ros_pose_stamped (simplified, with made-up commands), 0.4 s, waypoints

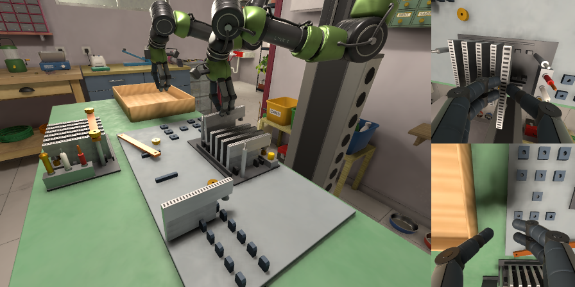R 555 -313 169, 0 0 -100, -12 99 0, 28, tips 0 -23 145, 12 22 146, -12 23 147. L 478 8 154, -8 18 -98, -1 -98 -18, 7, tips 0 12 145, 12 -11 146, -12 -11 146. Base. Camera 804 479 348, -48 -74 -47, -85 53 2
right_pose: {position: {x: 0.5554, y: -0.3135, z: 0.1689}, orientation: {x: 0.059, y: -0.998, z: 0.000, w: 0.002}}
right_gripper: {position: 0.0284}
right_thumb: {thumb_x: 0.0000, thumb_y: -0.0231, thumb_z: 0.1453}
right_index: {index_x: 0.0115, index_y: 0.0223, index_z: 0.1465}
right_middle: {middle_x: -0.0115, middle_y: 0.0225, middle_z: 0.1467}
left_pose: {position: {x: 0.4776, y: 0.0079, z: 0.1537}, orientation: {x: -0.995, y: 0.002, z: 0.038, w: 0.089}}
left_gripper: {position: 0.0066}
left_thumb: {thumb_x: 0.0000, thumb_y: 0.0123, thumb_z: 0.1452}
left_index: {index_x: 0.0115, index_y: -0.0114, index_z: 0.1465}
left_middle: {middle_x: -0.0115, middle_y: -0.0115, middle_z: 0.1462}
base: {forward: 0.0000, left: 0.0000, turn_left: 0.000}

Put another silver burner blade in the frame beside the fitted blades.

right_pose: {position: {x: 0.5560, y: -0.3134, z: 0.1687}, orientation: {x: 0.059, y: -0.998, z: 0.001, w: 0.002}}
right_gripper: {position: 0.0282}
right_thumb: {thumb_x: 0.0000, thumb_y: -0.0223, thumb_z: 0.1455}
right_index: {index_x: 0.0115, index_y: 0.0223, index_z: 0.1464}
right_middle: {middle_x: -0.0115, middle_y: 0.0228, middle_z: 0.1466}
left_pose: {position: {x: 0.4782, y: 0.0079, z: 0.1441}, orientation: {x: -0.996, y: 0.002, z: 0.034, w: 0.085}}
left_gripper: {position: 0.0000}
left_thumb: {thumb_x: 0.0000, thumb_y: -0.0011, thumb_z: 0.1397}
left_index: {index_x: 0.0115, index_y: -0.0004, index_z: 0.1422}
left_middle: {middle_x: -0.0115, middle_y: 0.0001, middle_z: 0.1413}
